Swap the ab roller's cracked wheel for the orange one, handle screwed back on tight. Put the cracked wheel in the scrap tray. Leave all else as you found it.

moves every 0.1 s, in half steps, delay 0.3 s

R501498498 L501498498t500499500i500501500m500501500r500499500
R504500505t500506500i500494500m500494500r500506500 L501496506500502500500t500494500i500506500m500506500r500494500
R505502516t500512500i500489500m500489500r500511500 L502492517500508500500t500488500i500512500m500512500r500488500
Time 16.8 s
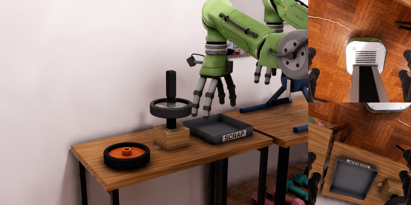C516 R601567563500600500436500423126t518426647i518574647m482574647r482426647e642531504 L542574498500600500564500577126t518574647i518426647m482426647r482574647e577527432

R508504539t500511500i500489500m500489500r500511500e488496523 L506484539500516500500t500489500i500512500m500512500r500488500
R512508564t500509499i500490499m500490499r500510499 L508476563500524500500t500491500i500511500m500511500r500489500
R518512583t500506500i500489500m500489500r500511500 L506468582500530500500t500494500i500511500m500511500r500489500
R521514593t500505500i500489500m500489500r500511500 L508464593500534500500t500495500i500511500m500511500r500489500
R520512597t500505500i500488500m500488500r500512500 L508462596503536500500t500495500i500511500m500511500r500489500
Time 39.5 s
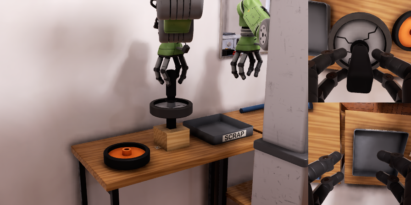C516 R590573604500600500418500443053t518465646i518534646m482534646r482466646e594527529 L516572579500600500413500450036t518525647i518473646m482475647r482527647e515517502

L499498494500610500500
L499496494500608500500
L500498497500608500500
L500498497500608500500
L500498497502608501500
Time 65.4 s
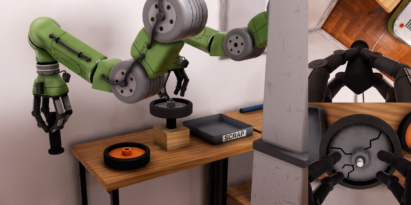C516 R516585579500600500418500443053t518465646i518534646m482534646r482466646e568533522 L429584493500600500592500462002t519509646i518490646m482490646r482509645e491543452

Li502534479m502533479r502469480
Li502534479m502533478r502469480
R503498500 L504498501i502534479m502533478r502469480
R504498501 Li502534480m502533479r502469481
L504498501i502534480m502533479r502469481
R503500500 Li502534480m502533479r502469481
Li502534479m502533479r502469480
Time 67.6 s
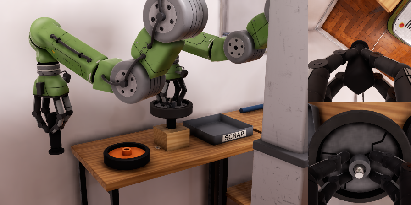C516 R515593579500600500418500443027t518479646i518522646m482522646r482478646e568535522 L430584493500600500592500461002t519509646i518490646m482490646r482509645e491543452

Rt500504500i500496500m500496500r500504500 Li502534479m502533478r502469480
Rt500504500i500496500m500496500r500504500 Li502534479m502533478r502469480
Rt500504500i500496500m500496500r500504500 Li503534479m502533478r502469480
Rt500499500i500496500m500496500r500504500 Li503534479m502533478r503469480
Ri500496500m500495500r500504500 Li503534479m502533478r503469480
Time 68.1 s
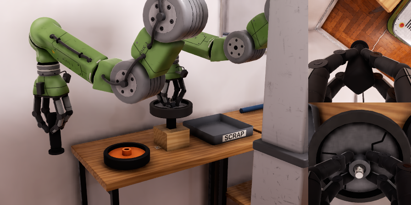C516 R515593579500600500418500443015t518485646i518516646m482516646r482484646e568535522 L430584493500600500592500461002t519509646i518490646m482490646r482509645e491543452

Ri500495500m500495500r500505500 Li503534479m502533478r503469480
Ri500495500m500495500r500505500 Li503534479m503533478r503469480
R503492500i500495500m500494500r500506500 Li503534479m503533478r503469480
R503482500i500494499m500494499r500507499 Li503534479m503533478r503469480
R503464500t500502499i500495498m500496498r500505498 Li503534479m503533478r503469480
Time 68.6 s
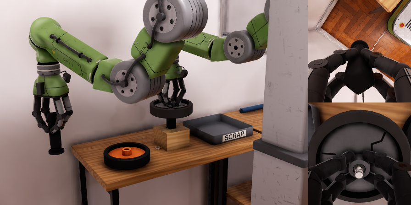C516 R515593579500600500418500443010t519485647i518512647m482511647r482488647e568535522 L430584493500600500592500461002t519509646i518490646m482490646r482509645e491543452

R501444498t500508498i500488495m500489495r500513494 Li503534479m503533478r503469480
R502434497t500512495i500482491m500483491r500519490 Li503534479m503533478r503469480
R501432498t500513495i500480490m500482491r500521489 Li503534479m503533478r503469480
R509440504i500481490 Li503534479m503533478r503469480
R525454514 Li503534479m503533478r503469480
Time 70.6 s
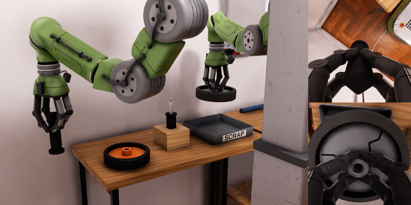C516 R562589607500600499418499443001t520490645i518507646m482504645r482492646e584532534 L430584494500600500592500461002t519509646i518490646m482490646r482509645e491543452

R498544496 Li503534479m503534478r503469480
R498522496 Li503534479m503534478r503469480
R500508497 Li503534479m503534478r503469480
Li503534479m503534478r503469480
Li503534479m503534478r503469480
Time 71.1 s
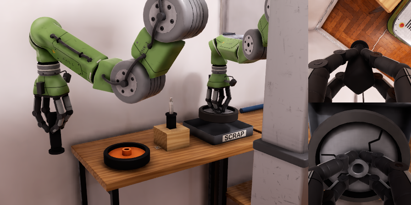C516 R564610609500600499418500443001t520490645i518507646m482504645r482492646e584535535 L430584494500600500592500461002t519509646i518490646m482490646r482509645e491543452

Li503534479m503534478r503469481
Li503534479m503534478r503469481
R500498497 Li503534479m503534478r503469481
R501506498 Li503534479m503534478r503469480
R501516498 Li503534479m503534478r503469480
R501530498 Li503534479m503534478r503469481
R500542497 Li503534479m503534478r503469481
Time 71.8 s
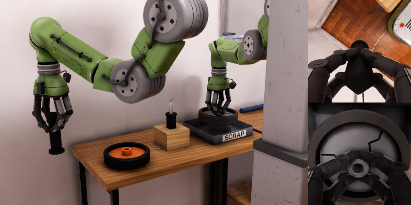C516 R564612609500600500418500443001t520490645i518507646m482504645r482492646e584535535 L430584494500600500592500461002t519509646i518490646m482490646r482509645e491543452

R500536497 Li503534479m503534478r503469481
R501524498 Li503534479m503534478r503469481
R501516498 Li503534479m503534478r503469481
R502514497 Li503534479m503534478r503469481
R501504498 Li503534479m503534478r503469481
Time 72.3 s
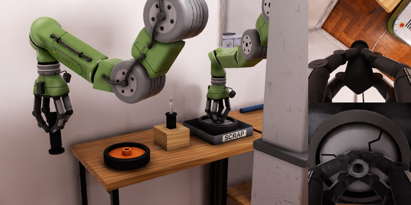C516 R564621609500600500418500443001t520490645i518507646m482504645r482492646e583535537 L430584494500600500592500461002t519509646i518490646m482490646r482509645e491543452

Li503534479m503534478r503469481
Li503534479m503534478r503469481
Li503534479m503534478r503469481
R501500498i500482491r500519491 Li503534479m503534478r503469481
Rt499501499i500492495m500496497r500508495 Li503534479m503534478r503469481
R500498497t499486501i500512500m500516501r500488500 Li503534479m503534478r503469481
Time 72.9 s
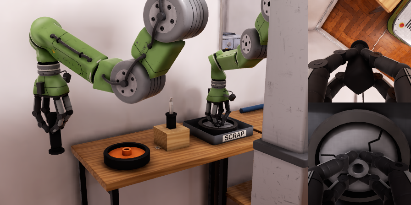C516 R564624609500600500418500443001t520490645i518507646m482504645r482493646e583535538 L430584493500600500592500461002t519509646i518490646m482490646r482509645e491543452

Rt499476501i500526500m500529501r500474500 Li503534479m503534478r503469481
R501494498t499476502i500528501m500531502r500472501 Li503534480m503534478r503469481
R501484498i500521500 Li504534480m503534478r504469481
R501468498t500495500i500508500m500509500r500492500 Li504534479m503534478r504469481
R498442496t500500499m500502500 Lt497476486i504534479m503534478r504469481
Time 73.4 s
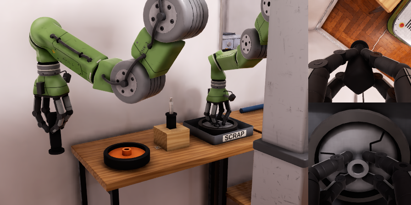C516 R564624609500600500418500443023t519478646i518517646m482516646r482483646e583535538 L430584493500600500592500461002t519509646i518490646m482490646r482509645e491543452

R493420490t500501500 Li504534479m503534478r504469481
R477410478 Li504534480m503534478r504469481
R460410467 Li504534480m503534478r504469481
R446418459 Li504534480m503534478r504469481
R437426453 Li504534480m503534478r504469481
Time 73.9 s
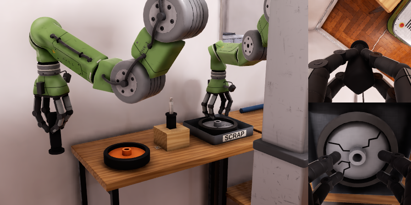C516 R563612608500600500418500443055t519465646i518536647m482535647r482465647e584536534 L430584494500600500592500461002t518509646i518490646m482490646r482509645e491543452

R434432448 Li504534480m503534478r504469481
R431436446 Li504534479m503534478r504469481
R426444442 Li504534479m503534478r504469481
R421454441 Li504534479m503534478r504469481
R418466439 Li504534480m503534478r504469481
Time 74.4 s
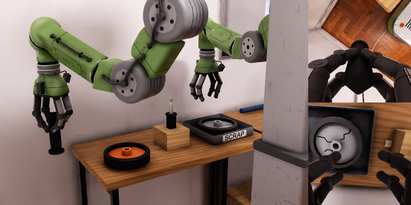C516 R549590597500600501418500443054t519465647i518535647m482535647r482465647e580535526 L430584493500600500592500461002t518509646i518490646m482490646r482509645e491543452

R416478435 Li504534480m503534478r504469481
R416490435 Li504534479m503534478r504469481
R415496437 Li504534479m503534478r504469481
R416502435 Li504534479m503534478r504469481
R416506435 Li504534479m503534478r504469481
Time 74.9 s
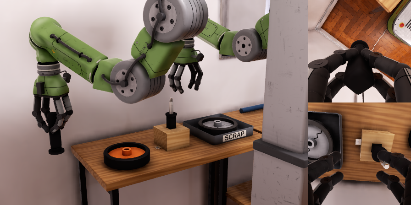C516 R527579581500600501418500443054t519465647i518535647m482535647r482465647e573533521 L430584493500600500592500461002t518509646i518490646m482490646r482509645e491543452

R419516437 Li504534479m503534478r504469481
R421526439 Li504534479m503534478r504469481
R424540441 Li504534479m503534478r504469481
R426550445 Li504534479m503534478r504469481
R431558449 Li504534479m503534478r504469481
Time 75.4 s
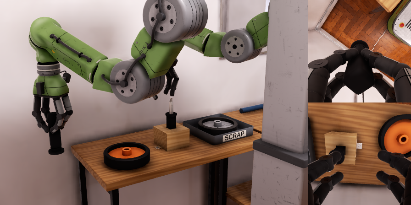C516 R503581563501600500418501443054t519465647i518535647m482535647r482465647e563533517 L430584493500600500592500461002t518509646i518490646m482490646r482509645e491543452

R435564449 Li504534479m503534478r504469481
R443568455 Li504534479m503534478r504469481
R455570464 Li504534479m503534478r504469481
R471570476 Li504534479m503534478r504469481
R482568487 Li504534479m503534477r504469481
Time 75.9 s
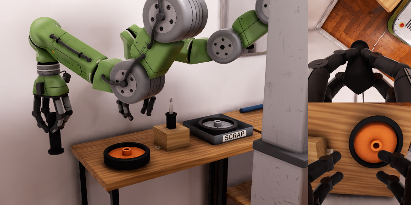C516 R483596548501600500418501443054t519465647i518535647m482535647r482465647e552533514 L430584493500600500592500461002t518509646i518490646m482490646r482509645e491543452

R494554495 Li504534479m503534477r504469481
R502536501 Li504534479m503534477r504469481
R504516501 Li504534479m503534478r504469481
R504502501 Li504534479m503534477r504469481
Li504534479m503534477r504469481
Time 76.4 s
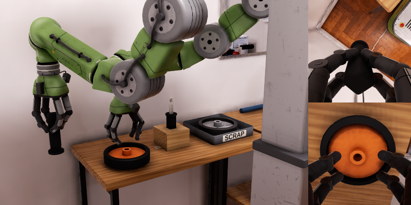C516 R475614542501600500418501443054t519465647i518535647m482535647r482465647e543529514 L429584493500600500592500461002t518509646i518490646m482490646r482509645e491543452

Li504534479m503534477r504469481
Li504534479m503534477r504469481
Li504534479m503534477r504469481
Li504534479m503534477r504469481
Li504534479m503534477r504469481
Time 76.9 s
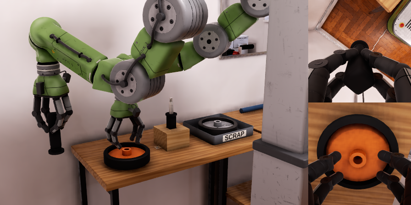C516 R475616542500600500418500443054t519465647i518535647m482535647r482465647e543529514 L430584493500600500592500461002t518509646i518490646m482490646r482509645e491543452

Li504534479m503534477r504469481
R503498500 Li504534479m503534477r504469481
Li504534479m503534477r504469481
Li504534479m503534477r504469481
R504504501t500505500i500495500m500495500r500505500 Li504534479m503534477r504469481
R505514504 Li504534479m503534477r504469481
R505522504t500505500i500495500m500495500r500505500 Li504534479m503534477r504469481
R505526504t500506500i500495500m500495500r500505500 Li504534479m503534477r504469481
R503526502t500506500i500495500m500495500r500505500 Lt498475485i504534479m503534477r504469481
R503524500t500506500i500495500m500495500r500505500 Li504534479m503534477r504469481
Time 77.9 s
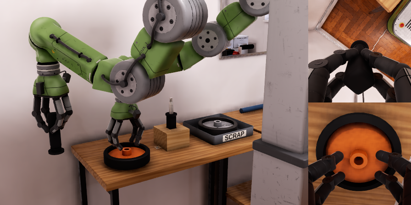C516 R475618543500600500418500443046t519469647i518532647m482532647r482468647e542528515 L430584493500600500592500461002t518509646i518490646m482490646r482509645e491543452

R504516498t500506500i500495500m500495500r500505500 Li504534479m503534477r504469481
Rt500506500i500495500m500495500r500505500 Li504534479m503534477r504469481
Rt500506500i500495500m500495500r500505500 Li504534479m503534477r504469481
Rt500506500i500495500m500495500r500505500 Li504534479m503534477r504469481
Rt500506500i500495500m500495500r500505500 Li504534479m503534477r504469481
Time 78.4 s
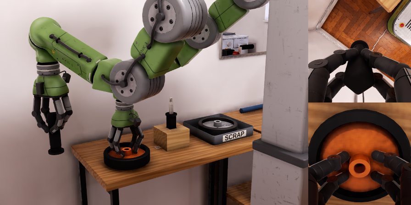C516 R475625543500600500418500443030t519478647i518525647m482525647r482475647e537522517 L429584493500600500592500461002t518509646i518490646m482490646r482509645e491543452

Rt500506500i500495500m500495500r500505500 Li504534479m504534477r504469481
Rt500506500i500495500m500495500r500505500 Li504534479m504534477r504469481
Rt500506500i500495500m500495500r500506500 Li504534479m504534477r504469481
Rt500506500i500495500m500495500r500506500 Li504534479m504534477r504469481
Rt500506500i500494500m500495500r500506500 Li504534479m504534477r504469481
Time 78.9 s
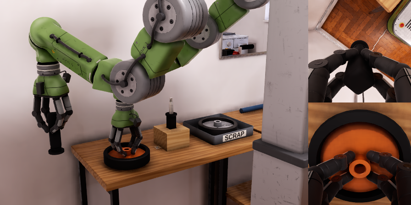C516 R475625543500600500418500443014t519487647i518517647m482517647r482482647e537522517 L430584493500600500592500461002t518509646i518490646m482490646r482509645e491543452

R503498500500498500500i500494500m500494500r500506500 Li504534479m504534477r504469481
R506498499t500504499i500494499m500493499r500506499 Li504534479m504534477r504469481
Ri500493499m500492499r500507499 Li504534479m504534477r504469481
Ri500492499m500492499 Li504534479m504534477r504469481
Ri500495499m500494499r500504499 Li504534479m504534477r504469481
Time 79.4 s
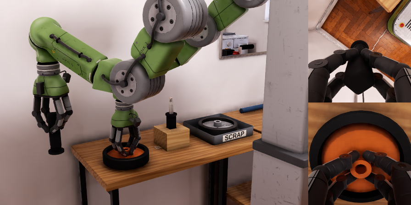C516 R475625543500600500419500442003t519493648i518512648m482513648r482489648e536521518 L430584493500600500592500461002t518509646i518490646m482490646r482509645e491543452

R506492499t499508496i500490495m500489495r500511495 Li504534479m504534477r504469481
R504482498t499513494i500484492m500483492r500517492 Li504534479m504534477r504469481
R503464500t499516492i500479489m500478489r500522489 Li504534479m504534477r504469481
R504450501 Li504534479m504534477r504469481
R510434503t499513493 Li504534479m504534477r504469481
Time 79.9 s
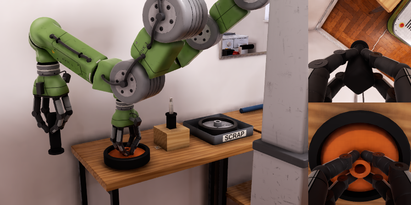C516 R475624543500600500419500442000t519494647i518509648m482510648r482491648e537523517 L430584493500600500592500461002t518509646i518490646m482490646r482509645e491543452

R514418508 Li504534479m504534477r504469481
R518408513 Li504534479m504534477r504469481
R518402516 Li504534479m504534477r504469481
R518398516 Li504534479m504534477r504470481
R520398517 Li504534479m504534477r504470481
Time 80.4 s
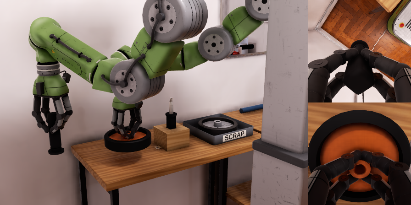C516 R477607545500600500419500442000t520497646i518508647m482508647r482493647e547531514 L430584493500600500592500461002t518509646i518490646m482490646r482509645e491543452

R528402523 Li504534479m504534477r504469481
R540410533e512476514 Li504534479m504534477r504469481e499502502
R554428545 Li504534479m504534477r504470481
R567448557 Li504534479m504534477r504470481
R574470565 Li504534479m504534477r504470481
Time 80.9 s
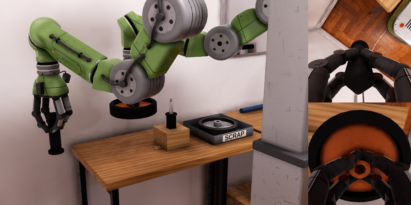C516 R483581550499600500419499442000t520498646i518508647m482508647r482493647e551530515 L429584493500600500592500461002t518509646i518490646m482490646r482509645e491543452

R577486570 Li504534479m504534477r504470481
R579496569 Li504534479m504534477r504470481
R575500566 Li504534479m504534477r504470481
R567504557 Li504534479m504534477r504470481
R554506545 Li504534479m504534477r504470481
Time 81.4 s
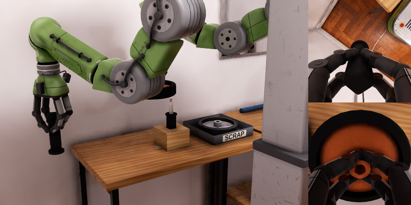C516 R501571566499600500419499442000t520498646i518508647m482508647r482493647e560528520 L430584493500600500592500461002t518509646i518490646m482490646r482509645e491543452

R538512529 Li504534479m504534477r504470481
R522518514 Li504534479m504534477r504470481
R509516504 Li504534479m504534477r504470481
Li504534479m504534477r504470481
Li504534479m504534477r504470481
